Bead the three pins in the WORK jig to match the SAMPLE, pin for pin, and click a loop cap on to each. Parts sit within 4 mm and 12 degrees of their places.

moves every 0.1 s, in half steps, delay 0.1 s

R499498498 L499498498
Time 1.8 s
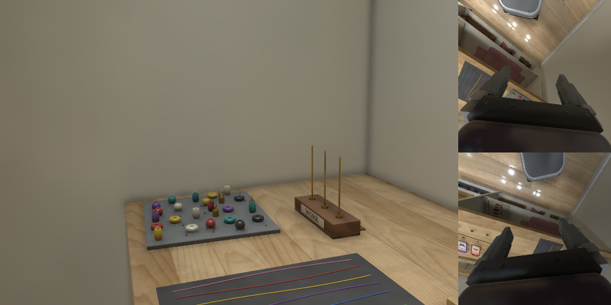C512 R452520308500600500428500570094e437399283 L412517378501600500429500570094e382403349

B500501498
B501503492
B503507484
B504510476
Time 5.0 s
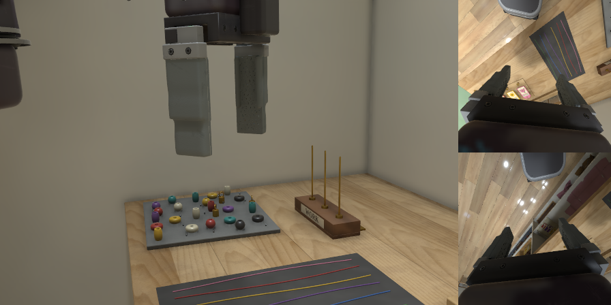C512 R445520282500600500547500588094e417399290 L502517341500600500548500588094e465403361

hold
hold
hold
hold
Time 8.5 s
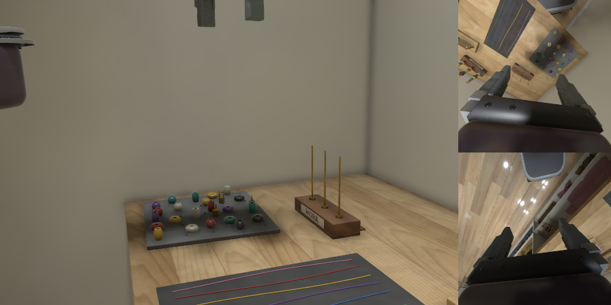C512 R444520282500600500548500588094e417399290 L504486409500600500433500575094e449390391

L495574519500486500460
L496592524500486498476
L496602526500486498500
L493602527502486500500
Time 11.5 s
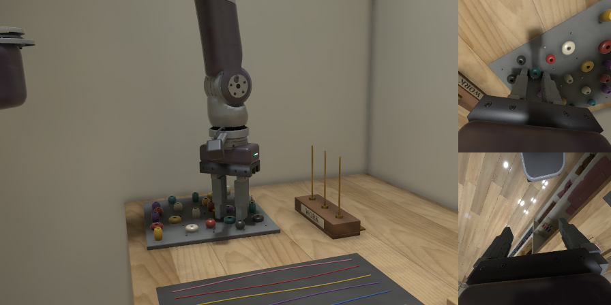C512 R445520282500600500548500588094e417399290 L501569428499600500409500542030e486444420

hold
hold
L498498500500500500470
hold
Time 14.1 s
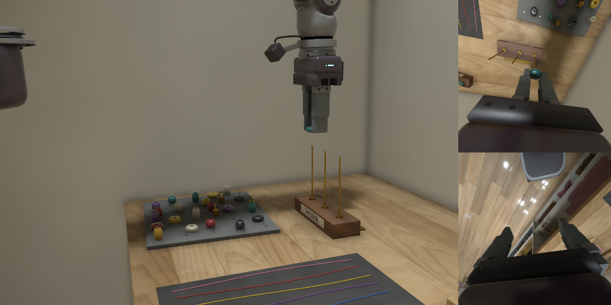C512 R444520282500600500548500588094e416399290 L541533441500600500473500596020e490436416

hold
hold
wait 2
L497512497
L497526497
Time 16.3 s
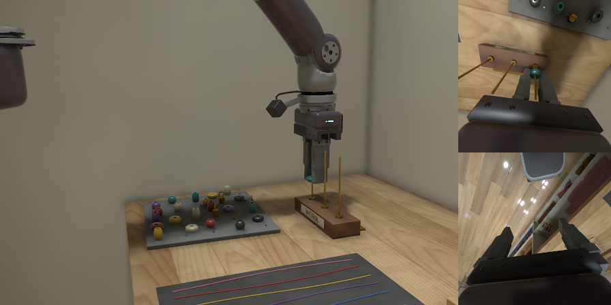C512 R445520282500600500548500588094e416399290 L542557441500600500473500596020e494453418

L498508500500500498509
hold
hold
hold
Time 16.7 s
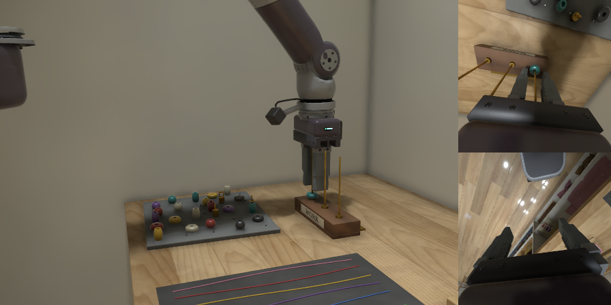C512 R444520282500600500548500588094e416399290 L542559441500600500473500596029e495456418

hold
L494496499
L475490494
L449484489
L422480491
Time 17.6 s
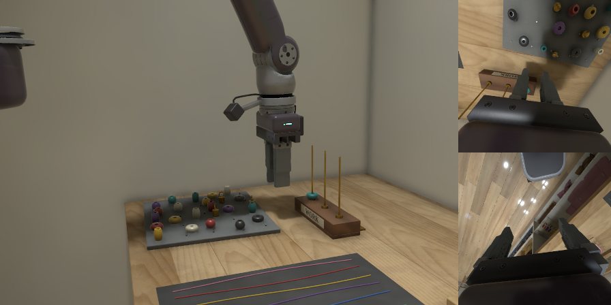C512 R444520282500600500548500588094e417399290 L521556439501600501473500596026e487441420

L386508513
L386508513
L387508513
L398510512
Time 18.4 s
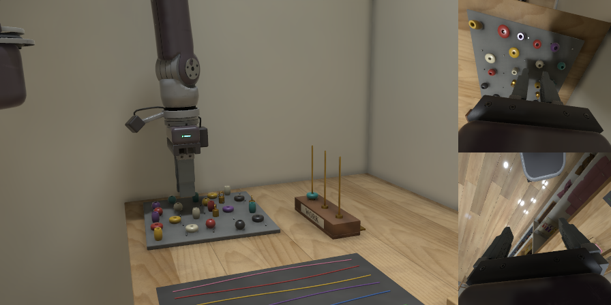C512 R444520282500600500548500588094e417399290 L479561444501600499474501597026e469436434

L489502501
hold
hold
hold
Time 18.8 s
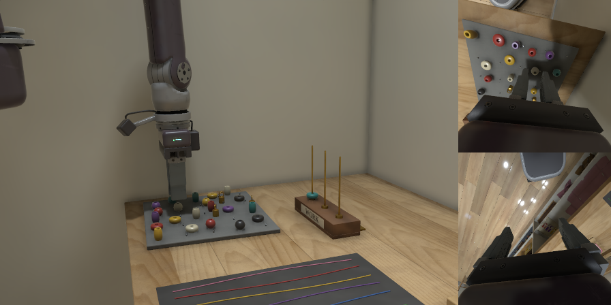C512 R444520282500600500548500588094e417399290 L475563444500600499474501597026e467437435

L496514499
L494528500
L496528501
L498518501
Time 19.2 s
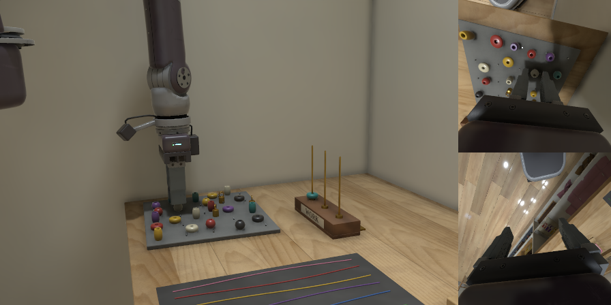C512 R444520282500600500548500588094e417399290 L475566445500600499474501597026e467440436

L498508500
hold
hold
L499498498500500500488
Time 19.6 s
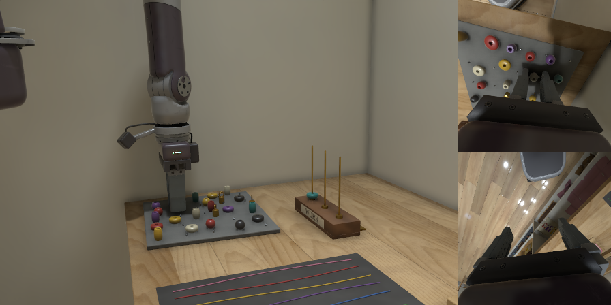C512 R444520282500600500548500588094e417399290 L475569445500600499474501597026e468442437

hold
hold
hold
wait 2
Re498500500 L500482500e503482503
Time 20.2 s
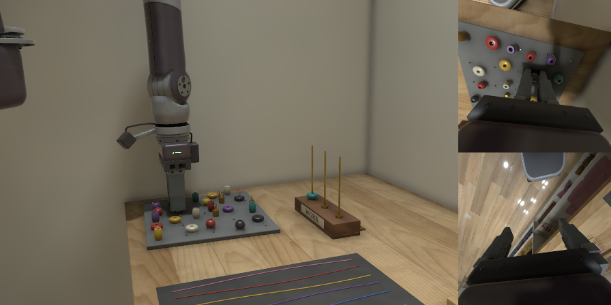C512 R444520282500600500548500588094e417399290 L475568445500600499474501597017e468442437

Re496500499 L504462499e504464499
Re496500501 L515442498e507446489
L530430495
L553430495
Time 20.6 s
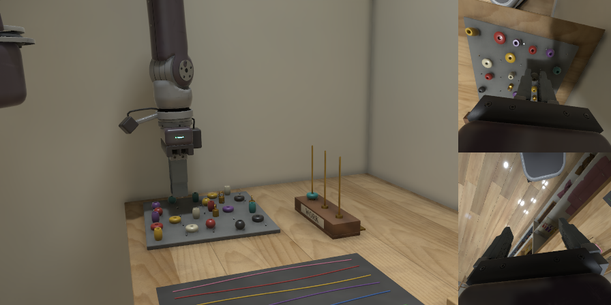C512 R444520282500600500548500588094e416400290 L477560445500600500474500596017e468435436

L574438494502500500500
L586446493
L590452494
L590456494
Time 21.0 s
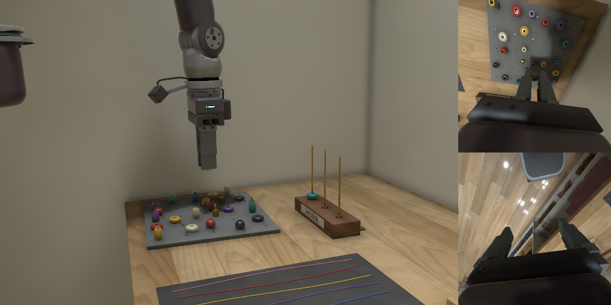C512 R444520282500600500548500588094e416400290 L493547443500600501474499596017e473426427

L591456492
L591456492
L590456494
L592460494
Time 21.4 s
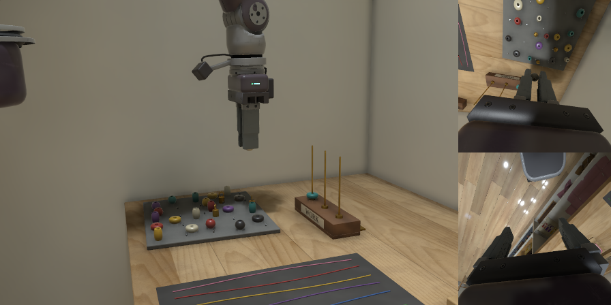C512 R444520282500600500548500588094e416400290 L513538442500600500474500596017e479424421

L593466492
L586478493
L576488494
L559500496
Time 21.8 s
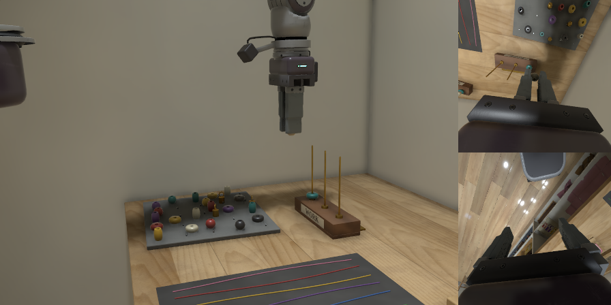C512 R445520282500600500548500588094e416400290 L532532441499600500474500596017e486427417

L538506497
L517506498
hold
hold
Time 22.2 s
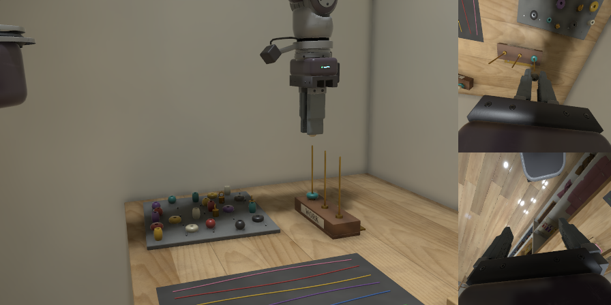C512 R445520282500600500548500588094e416400290 L540533441500600500474500596017e490434416

L496498499
hold
hold
L498508500
L496516499
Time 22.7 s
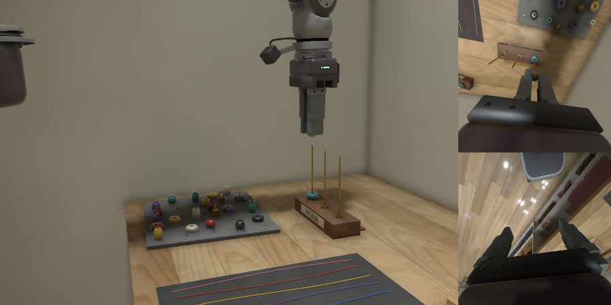C512 R444520282500600500548500588094e416400290 L540534441500600500474500596017e490434416

L496518499
L498516500
L498514500
L498510500
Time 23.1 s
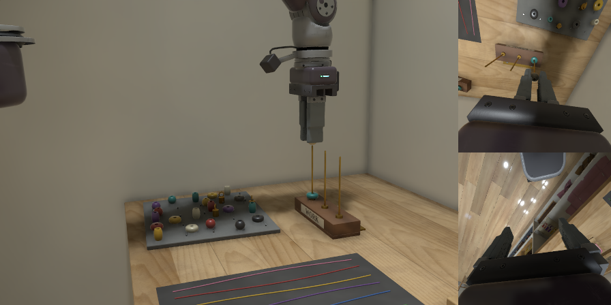C512 R444520282500600500548500588094e416400290 L540538441500600500474500596017e491437417

L498504500
hold
hold
L496516499
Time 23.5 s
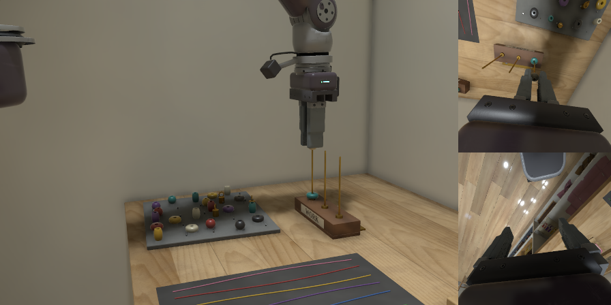C512 R445520282500600500548500588094e416400290 L540539441500600500474500596017e491438417

L496536499
L498556500
L498562500
L496560499
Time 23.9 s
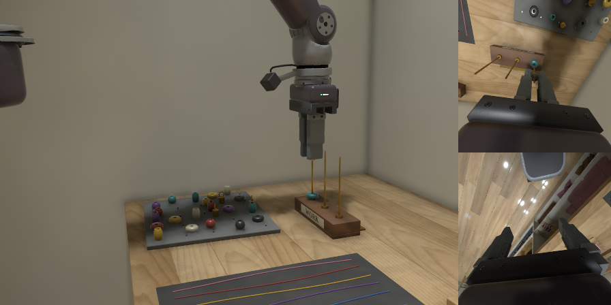C512 R444520282500600500548500588094e416400290 L540546441500600500474500596017e493443418

L496550499
L496536499
L498522500500500498508
L498510500
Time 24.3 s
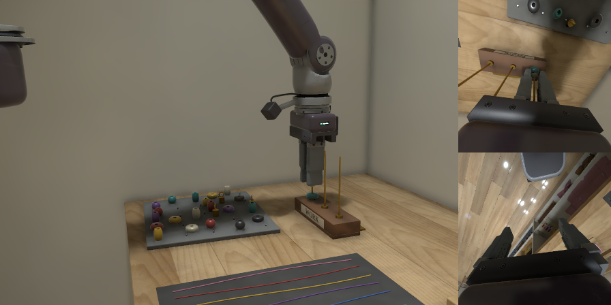C512 R445520282500600500548500588094e416400290 L539558441500600500474500596017e494452418

hold
hold
hold
hold
L486488497
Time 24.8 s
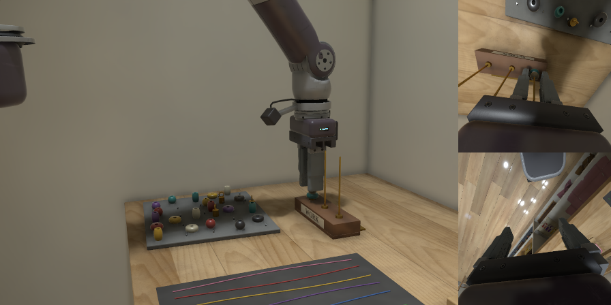C512 R444520282500600500548500588094e416400290 L539560441500600500474500596025e495453419

L473480493
L459474490
L449472489500502500497
L442476494500514500500
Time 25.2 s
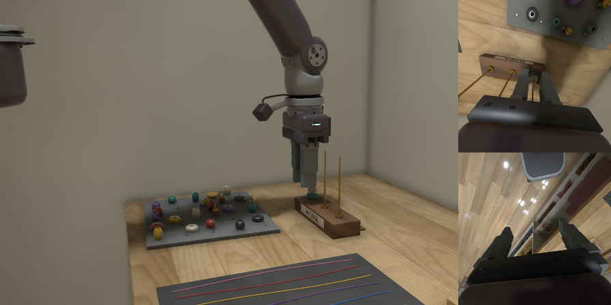C512 R445520282500600500548500588094e416400290 L535557439501600500474500596025e493447418

L436486499500528502500
L434496502500536502500
L435504504500538502500
L436508507500538500500
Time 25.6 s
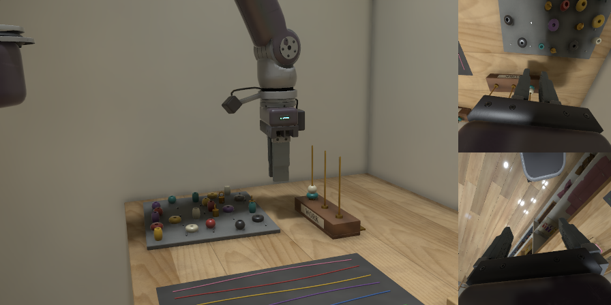C512 R444520282500600500548500588094e416400290 L522554439501600500491500600022e488439420

L438510509500536500500
L436512509500536500500
L436514509500538502500
L438512507500538500500
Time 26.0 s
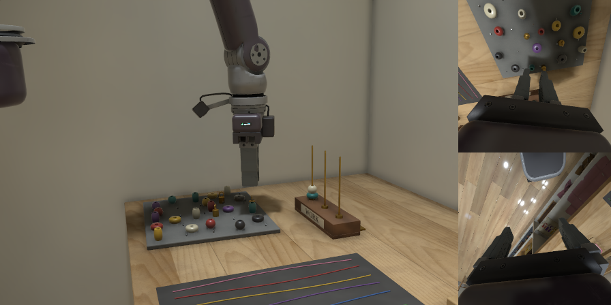C512 R444520282500600500548500588094e416400290 L509557440501600500518500598022e484436424

L438514507500536500500
L442516508500536500500
L453516507500538500500
L464512503500538500500
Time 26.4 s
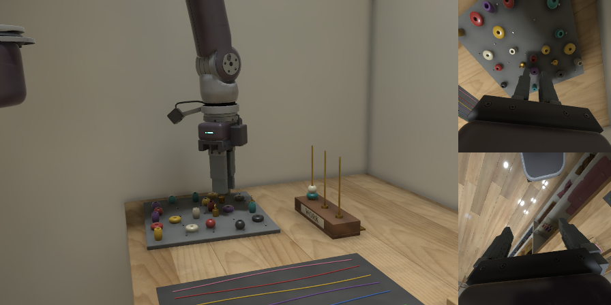C512 R444520282500600500548500588094e416400290 L497560442501600500544500590022e479437428

L475510502500534500500
L487504501500520500500
L494500500
L496498499500502500500
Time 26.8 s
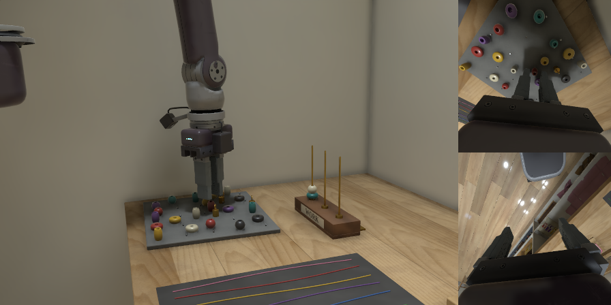C512 R444520282500600500548500588094e416400290 L491563443500600500563500578022e477438431

hold
L498498500
hold
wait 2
L500514498
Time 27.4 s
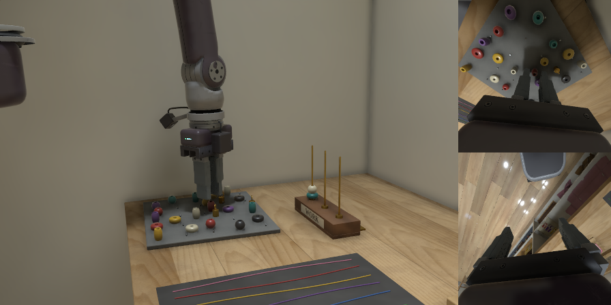C512 R444520282500600500548500588094e416400290 L491563443500600500564500577022e477438431

L502528499
L500528500
L500518500
hold
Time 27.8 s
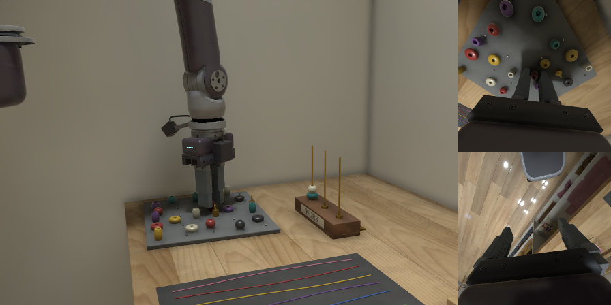C512 R444520282500600500548500588094e416400290 L492567443500600499564500577022e478442431

L498500500
hold
L498498500500500500478
hold
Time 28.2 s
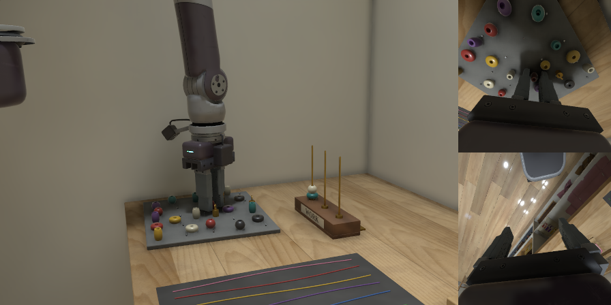C512 R444520282500600500548500588094e416400290 L492568443500600499564500577022e478444432

hold
hold
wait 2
L498482500
L502462499502498500500
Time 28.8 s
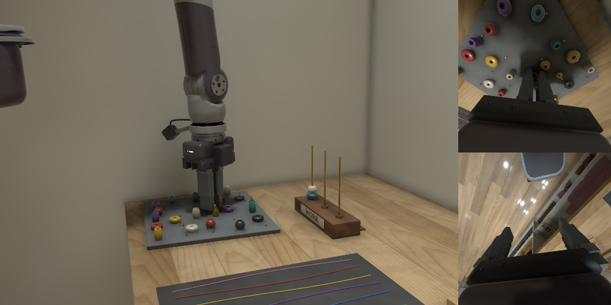C512 R444520282500600500548500588094e416400290 L492568443500600499564500577012e478444432

L511442499502484500500
L523430498500470500500
L542426496498464500500
L559428496500464502500
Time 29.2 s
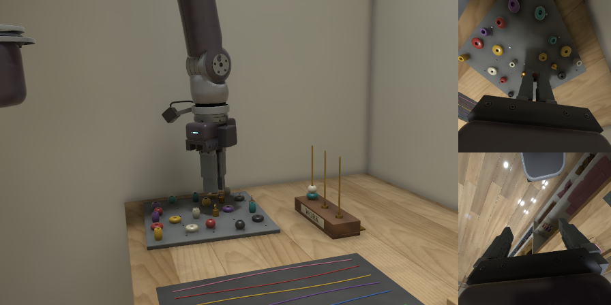C512 R444520282500600500548500588094e416400290 L495558443500600501555499584012e477434428

L569436495500464502500
L576442494500462500500
L578444495500462498500
L580446495500464498500
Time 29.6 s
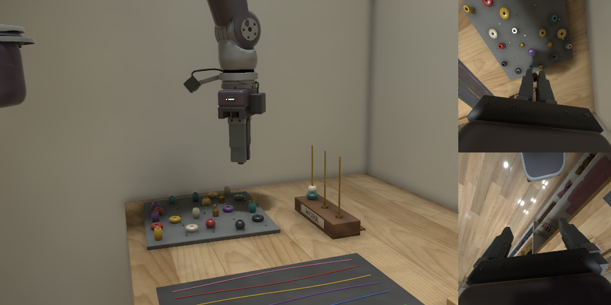C512 R444520282500600500548500588094e416400290 L509544442500600500530500595012e480427422

L582450494500464500500
L582458494500464500500
L580474495500462498500
L571488495500462498500
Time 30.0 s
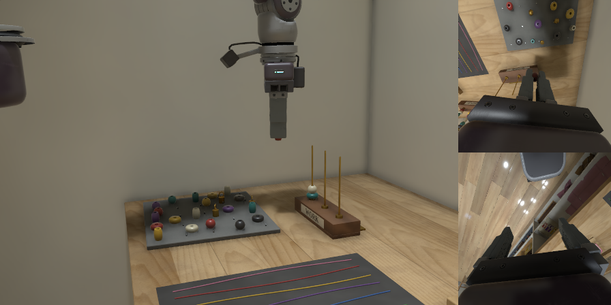C512 R444520282500600500548500588094e416400290 L526534441499600500503500600012e484427417

L554500497500464498500
L535506499500466498500
L515506498499478498500
L504500499
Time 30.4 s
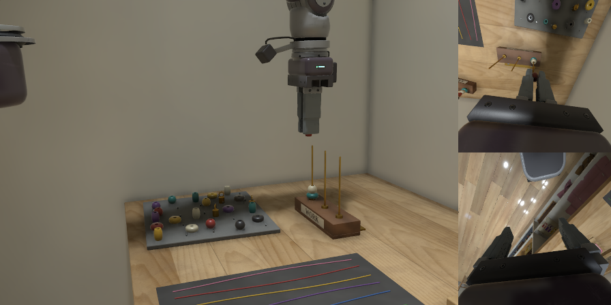C512 R445520282500600500548500588094e416400290 L539533441500600500477500597012e490434416

L498498500
hold
hold
hold
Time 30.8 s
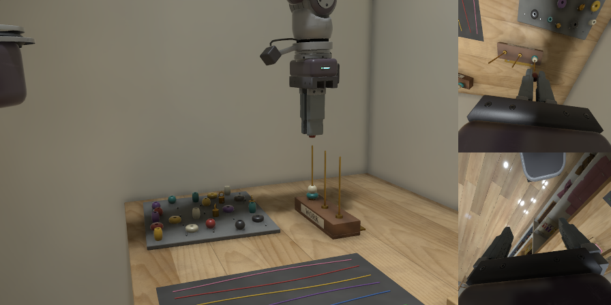C512 R444520282500600500548500588094e416400290 L540534441500600500473500596012e490434416

L498506500
L496514499
L496518499
L498514500
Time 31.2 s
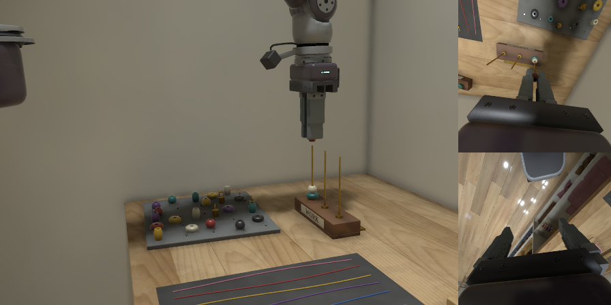C512 R444520282500600500548500588094e416400290 L540536441500600500473500596012e490436416

L498512500
L498510500
hold
hold
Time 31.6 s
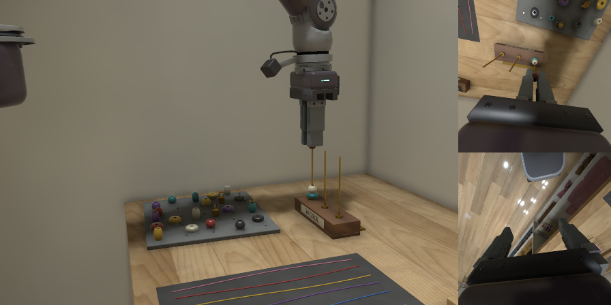C512 R444520282500600500548500588094e416400290 L540539441500600500473500596012e491438417

hold
L496514499
L496532499
L498548500
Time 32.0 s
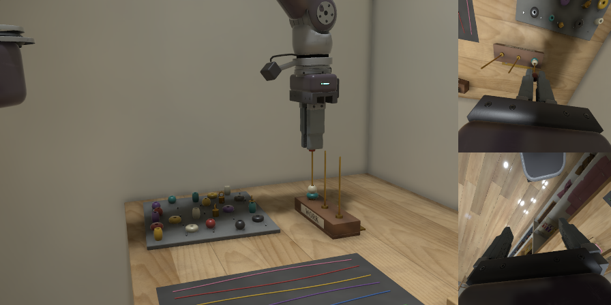C512 R444520282500600500548500588094e416400290 L540541441500600500473500596012e491439417

L498554500
L498550500
L496542499
L497528497
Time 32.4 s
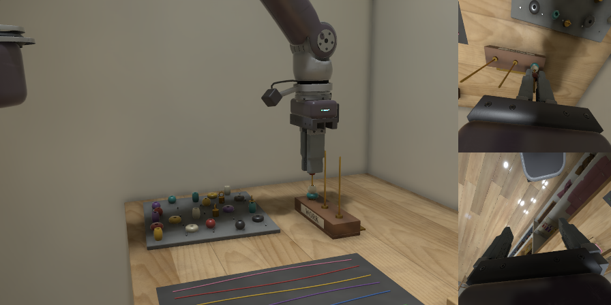C512 R445520282500600500548500588094e416400290 L540552441500600500473500596012e493447418

L497518497502500500510
L498508500502500500508
hold
hold
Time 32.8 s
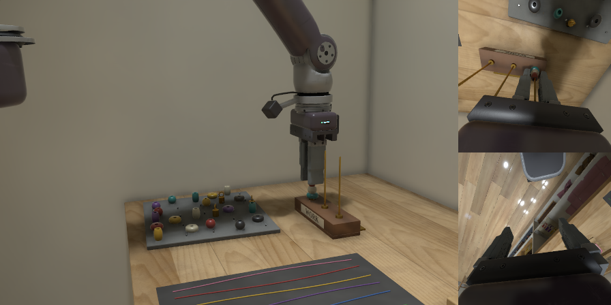C512 R444520282500600500548500588094e416400290 L540557440500600500473500596020e494451418

hold
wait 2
L477490494500500500510
L450484494
L425486504
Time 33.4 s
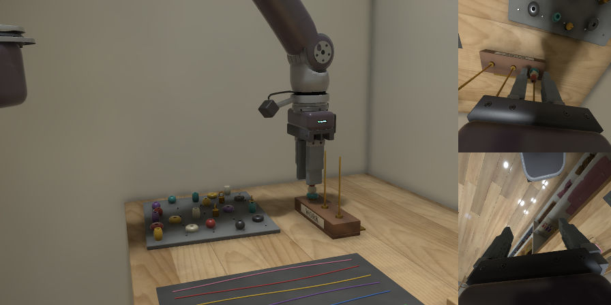C512 R445520282499600500548500588094e416400290 L537556440500600500473500596030e494450418

L408494520498502500500
L407508543498516500500
L414520557500530500500
L425526560500538500500
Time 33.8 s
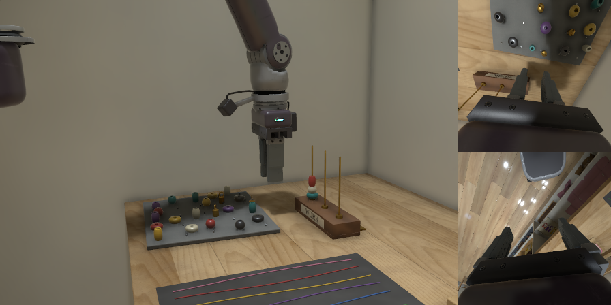C512 R444520282500600500548500588094e416400290 L519556446501600500481500598030e487441423

L435526552500540502500
L453522540502540500500
L467518525502538500500
L483510512500524500500
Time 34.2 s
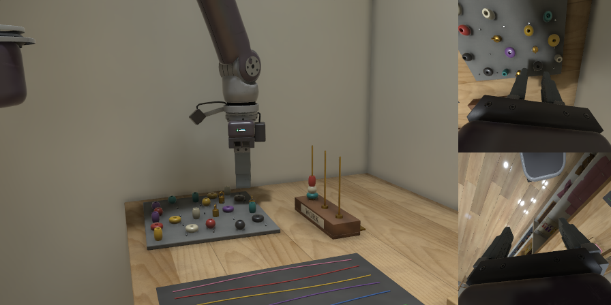C512 R444520282500600500548500588094e416400290 L507562456500600500509500600030e480444432

L493502504
hold
L498498500
hold
hold
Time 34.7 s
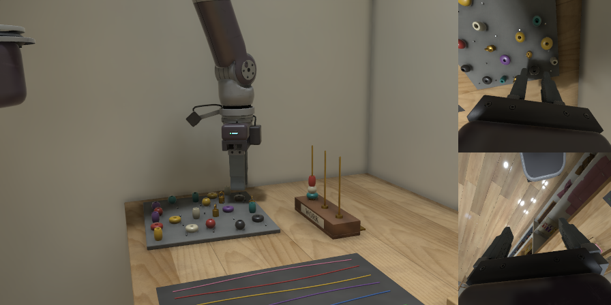C512 R444520282500600500548500588094e416400290 L506563457500600500516500599030e479445434

L496516499
L496534499
L497534497
L498522500
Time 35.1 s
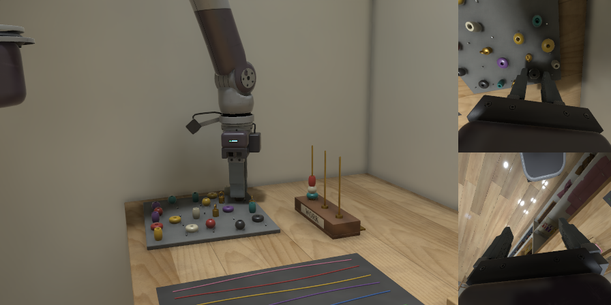C512 R444520282500600500548500588094e416400290 L506567457500600500516500599030e480449434

hold
hold
L499498498
L499498498500500500470
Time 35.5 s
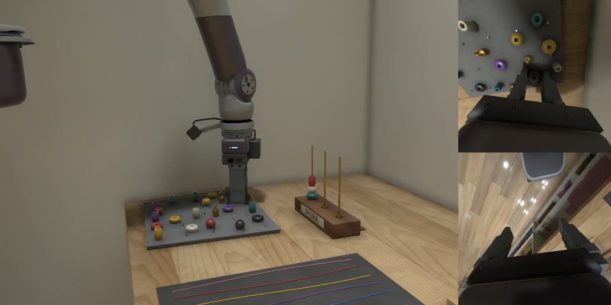C512 R444520282500600500548500588094e416400290 L505570457500600500516500599030e480451435

hold
hold
hold
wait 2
L498480500
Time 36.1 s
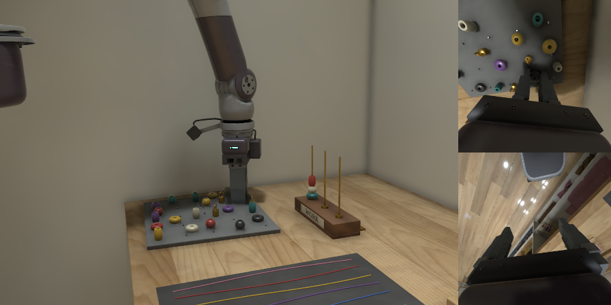C512 R444520282500600500548500588094e416400290 L506570457500600500516500599021e480451434

L500460498
L510438494500492500500
L517422488500484500500
L533412482500482500500
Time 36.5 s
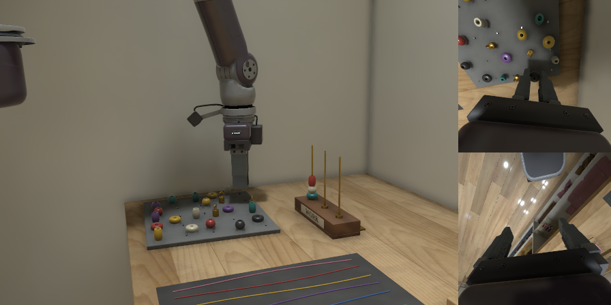C512 R444520282500600500548500588094e416400290 L507560456500600500512500599021e480445433

L547414477500480502500
L557418471500480502500
L562422468500480500500
L568426466500480500500
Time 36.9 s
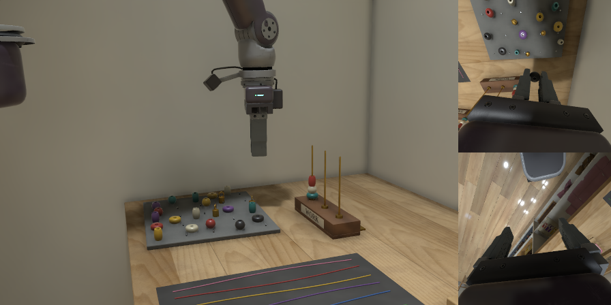C512 R444520282500600500548500588094e416400290 L518543451500600500498500600021e481433426

L571436464498480500500
L571458464498482500500
L566480467500482500500
L552496474500480498500
